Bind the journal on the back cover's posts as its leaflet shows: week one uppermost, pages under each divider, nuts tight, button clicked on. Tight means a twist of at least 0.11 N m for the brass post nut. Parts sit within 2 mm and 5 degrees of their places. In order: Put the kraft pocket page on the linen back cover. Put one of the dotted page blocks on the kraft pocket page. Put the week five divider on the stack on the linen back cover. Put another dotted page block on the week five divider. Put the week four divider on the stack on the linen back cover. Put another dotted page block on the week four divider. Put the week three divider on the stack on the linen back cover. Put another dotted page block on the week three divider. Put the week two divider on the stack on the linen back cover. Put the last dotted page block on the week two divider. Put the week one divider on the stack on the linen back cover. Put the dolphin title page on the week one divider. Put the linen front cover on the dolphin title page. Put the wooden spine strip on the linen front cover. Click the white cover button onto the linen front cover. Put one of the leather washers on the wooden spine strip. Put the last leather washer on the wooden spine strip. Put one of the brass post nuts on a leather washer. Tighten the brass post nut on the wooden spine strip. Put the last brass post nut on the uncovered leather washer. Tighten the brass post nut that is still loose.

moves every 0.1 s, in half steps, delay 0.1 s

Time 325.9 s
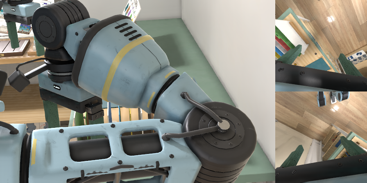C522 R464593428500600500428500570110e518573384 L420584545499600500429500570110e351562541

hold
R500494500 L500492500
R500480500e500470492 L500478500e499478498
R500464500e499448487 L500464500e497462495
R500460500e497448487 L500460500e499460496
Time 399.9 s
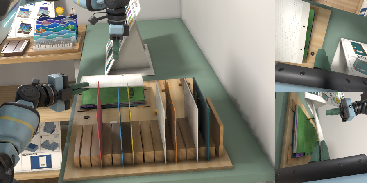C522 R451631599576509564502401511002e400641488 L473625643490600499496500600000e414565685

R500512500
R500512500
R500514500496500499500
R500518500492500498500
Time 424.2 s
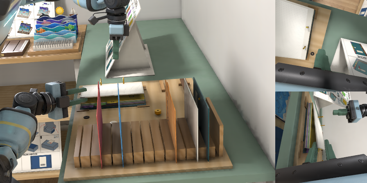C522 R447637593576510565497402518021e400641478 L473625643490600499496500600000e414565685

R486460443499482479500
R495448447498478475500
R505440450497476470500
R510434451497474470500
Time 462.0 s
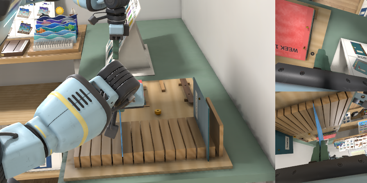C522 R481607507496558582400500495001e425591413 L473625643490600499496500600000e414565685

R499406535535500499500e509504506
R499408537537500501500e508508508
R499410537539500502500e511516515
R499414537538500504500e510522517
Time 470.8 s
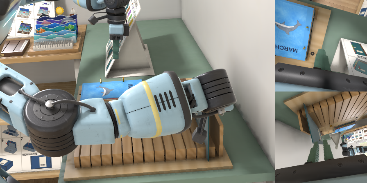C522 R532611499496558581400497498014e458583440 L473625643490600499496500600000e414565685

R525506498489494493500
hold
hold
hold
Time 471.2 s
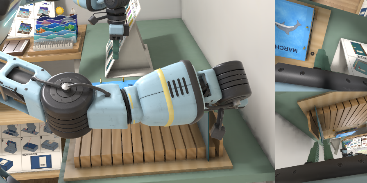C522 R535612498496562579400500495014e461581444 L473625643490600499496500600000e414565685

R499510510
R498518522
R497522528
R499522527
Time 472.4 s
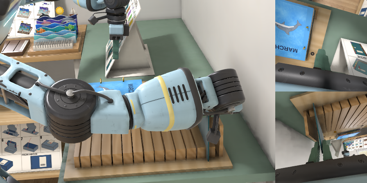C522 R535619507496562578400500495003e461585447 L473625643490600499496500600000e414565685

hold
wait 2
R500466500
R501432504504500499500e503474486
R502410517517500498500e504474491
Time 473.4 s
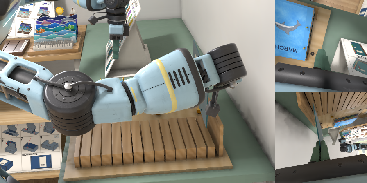C522 R535594514496544590400500495002e462581447 L473625643490600499496500600000e414565685

R497412536539502502500
R485434544532506510500e489520493
R471458548528510520500
R458484551525514525500
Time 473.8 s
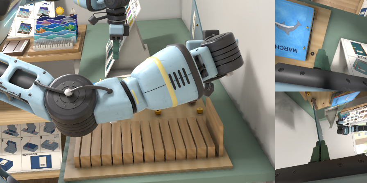C522 R532578523497519598400495498002e461586446 L473625643490600499496500600000e414565685

R447504553522516526500
R441520553520516528500
R439530555520514528500
R439536555522514526500e453552484
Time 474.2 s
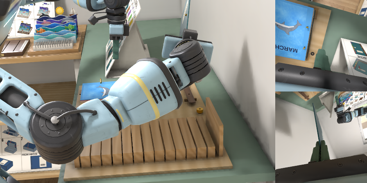C522 R521579534508504600404474508002e451598440 L473625643490600499496500600000e414565685

R440538551522514526500
R440540549520516528500
R440542549518516527500
R440540549518516527500
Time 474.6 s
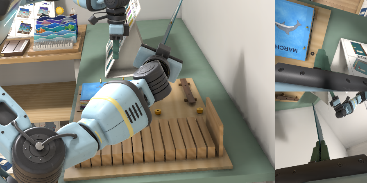C522 R507588546520492598413453514002e441608438 L473625643490600499496500600000e414565685

R440542549519516530500
R440542549517516529500
R440542549518516527500
R438540550515518529500
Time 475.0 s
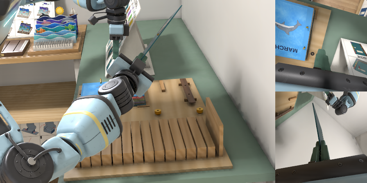C522 R494597556535485593428433517002e435614439 L473625643490600499496500600000e414565685

R435542552515518531500e500516523
R437542552513518530500e488540540
R436544556513516530500e475554556
R436544556513516530500
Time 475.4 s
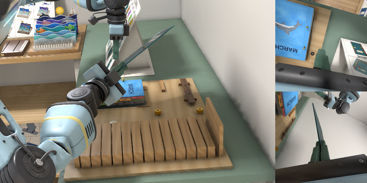C522 R479606567551486585448416517002e433621446 L473625643490600499496500600000e414565685

R436546558511518530500
R435548560511518530500
R437550560511518532500
R442552559511516532500
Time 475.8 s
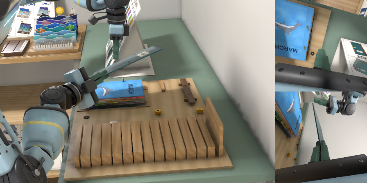C522 R465617580564493576471405515002e420634464 L473625643490600499496500600000e414565685

R445552560511516532500
R452552560511518532500
R459546554509516529500
R475528533506508518500
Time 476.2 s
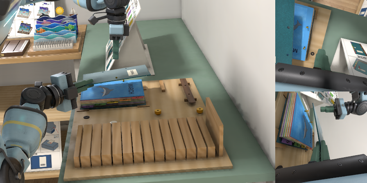C522 R453628593574504567497401510002e403641482 L473625643490600499496500600000e414565685

R491510510
hold
R500500500500500500500
hold
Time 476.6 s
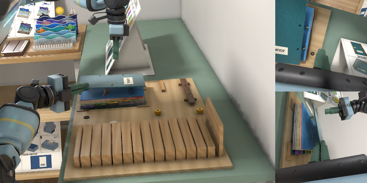C522 R451630595575507565502400509002e402641484 L473625643490600499496500600000e414565685

R500500502
R500504516498502500500
R498510531497502497500
R498512522497502497500
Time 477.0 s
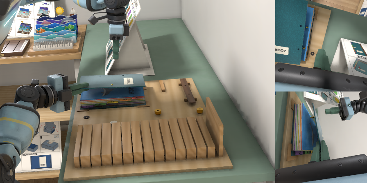C522 R451631598576508564502400510002e401641487 L473625643490600499496500600000e414565685

R498512508
R500512500
R500512498
R500514500497500497500
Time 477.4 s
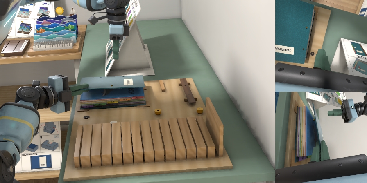C522 R451633600576508564501401511002e401641488 L473625643490600499496500600000e414565685

R500516500493500494500
R500510500
hold
R500502500498500500500
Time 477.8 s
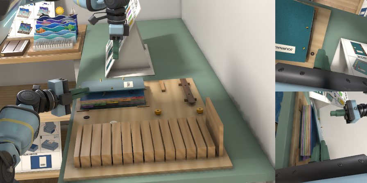C522 R451636600577508564498401514002e401641488 L473625643490600499496500600000e414565685

hold
R500500500500500500515
R500500500500500500512
hold
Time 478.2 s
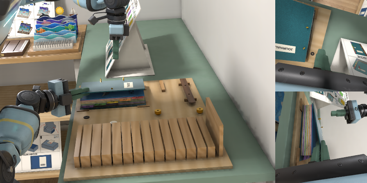C522 R451636600577508564498401514011e401641488 L473625643490600499496500600000e414565685

hold
R497500495
R484500475
R473500454e488504451
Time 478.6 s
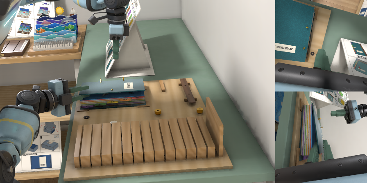C522 R450636599577508564498401514014e400641486 L473625643490600499496500600000e414565685

R475494438500496500500e495502431
R483488436500492500500e503496424
R494492459
R500496485
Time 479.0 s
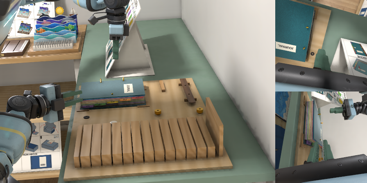C522 R446635586574508567498401515014e400641472 L473625643490600499496500600000e414565685

hold
hold
R507488458500490500531 L534506482502476499536
R511476416500482500500 L567512465502450499500
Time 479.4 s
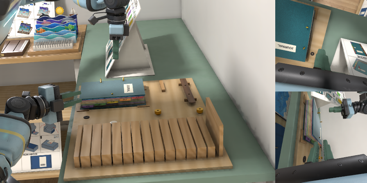C522 R445634585573508567498401514014e401640467 L474625643490600499493500600000e416566684

R516472399500478498500 L582512455502442499500
R515470401502476499500 L579512458503442497500
R513468402500476500500 L576512460503442497500
R513468400500478500500 L576514460503442497500
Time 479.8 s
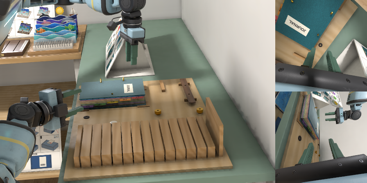C522 R449628563561508579495401514045e410627439 L491628634492600498452498587036e432570674

R514470398500478498500 L578514460503442497500
R515472403500478498500 L576512462503444495500
R509476424502482500500 L560510468503454495500e544502456
R506482444502486500500 L543506476501466496500
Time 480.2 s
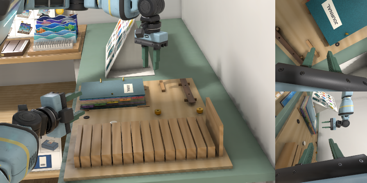C522 R453622541548508587493401513045e408608416 L508631625495600498420497559036e444572663

R506484452500490498500 L537504483500472498500
R506486454500490498500 L537506483500472498500
R505488456500490500500 L535506482500474498500
R507492458500490500500 L533506484502476499500
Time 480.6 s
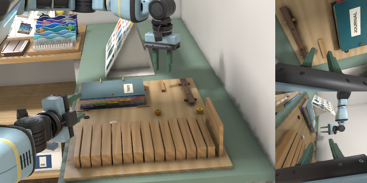C522 R454619530540508591492401512045e398602410 L516633621497600498408498540036e450573656

R506490460500490500500 L531506483502476499500
R507488458500492500500 L531506483500476498500
R506488460500492498500 L533506484501476496500
R504492476 L550508475503464497500
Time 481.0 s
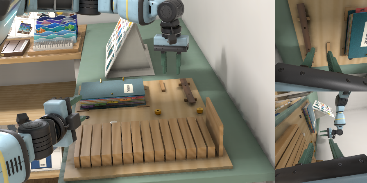C522 R455617521533508594492401512045e388601409 L523634618498600498402499522036e455574649

R502496492 L564510467503452497500
R502498499500500500500 L546508475502466499500
L517502492
L503498503500498498500
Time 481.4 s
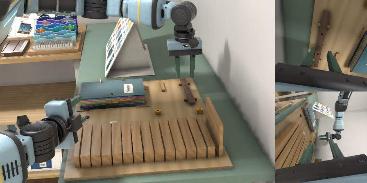C522 R456616519532508594491401511045e388600409 L533636613499600500400499496036e461574637

hold
L500504498
L503532495
L506562493
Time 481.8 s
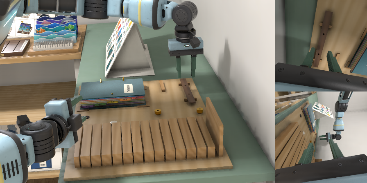C522 R456616519532508594491401511045e388600409 L533636613500600500400500496036e461575636

L503562495
L502540499
L500518500
L500506500
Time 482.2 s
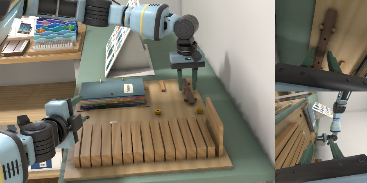C522 R456616519532508594491401511045e388600409 L534648612500600500400500496036e461580632

hold
L500500500500500500464
hold
hold
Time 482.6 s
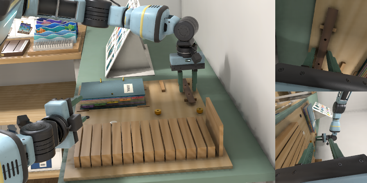C522 R456616519532508594491401511045e388600409 L534648612500600500400500496022e461580632

hold
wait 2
L500468500e501478513
L498436500e500462525
L489424503500508500500
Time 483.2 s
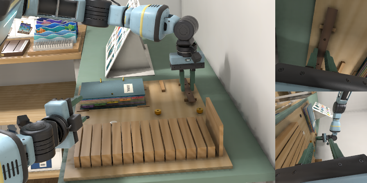C522 R456616519532508594491401511045e388600409 L534643612501600500400501496021e461576635

L474438504500518502500
L455462507500534502500
L435484510500548500500
L425498512500552502500
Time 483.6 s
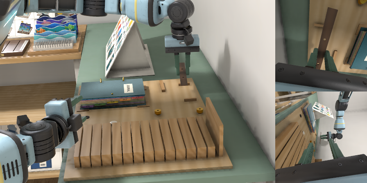C522 R456616519532508594491401511045e388600409 L527632613500600500401500516021e456573648

L425502512500554502500
L427504512500554502500e460496558
L427504512500554502500
L427502510500556502500
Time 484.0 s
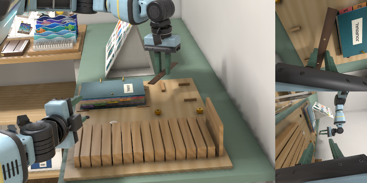C522 R456616519532508594491401511045e388600409 L510632615500600500415500553021e446572661

L425504512500556502500
L425504512500554500500
L427504512500554500500
L427504512501554502500
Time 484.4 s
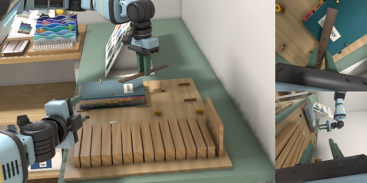C522 R456616519532508594491401511045e388600409 L494632618501600500445500583021e436572671

L427504512501554502500e458488535
L427504512500554502500
L429504511500550502500
L439510511500536502500
